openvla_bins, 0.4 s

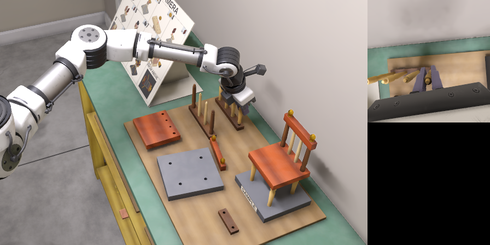R 181 -41 1381, 29 53 79, 53 60 -60, 13. Base. Camera 1020, 2 -72 -70

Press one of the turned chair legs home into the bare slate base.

99 135 84 128 134 133 0 128 128 128
